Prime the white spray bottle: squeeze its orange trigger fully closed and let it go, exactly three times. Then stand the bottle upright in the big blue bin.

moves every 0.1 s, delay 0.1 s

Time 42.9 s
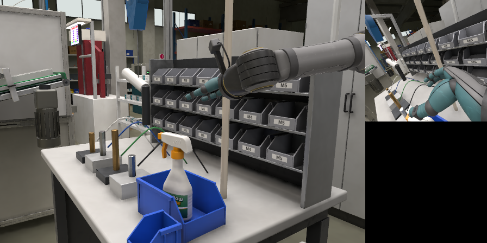C509 R511509424422538550555500584060t513503605i518576605m503575606e610492393

R508472496
R504485498
hold
hold
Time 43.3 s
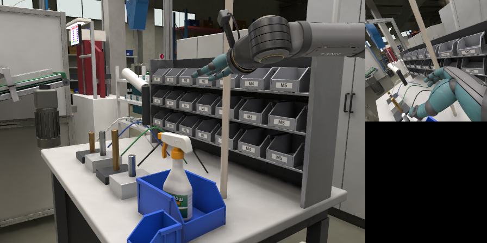C509 R514498422422538550554500584060t513503605i518576605m503575606e613491391

hold
hold
hold
hold
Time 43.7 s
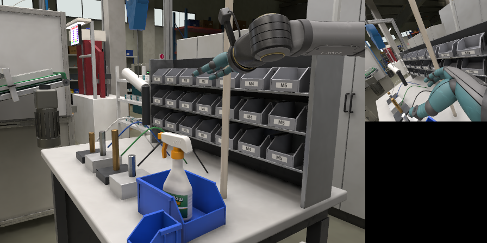C509 R514498422422538550555500584060t513503605i518576605m503575606e613490391

hold
hold
hold
hold
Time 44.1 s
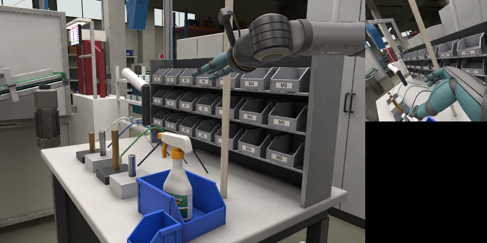C509 R514498422422537551555500584060t513503605i518576605m503575606e613490391

done
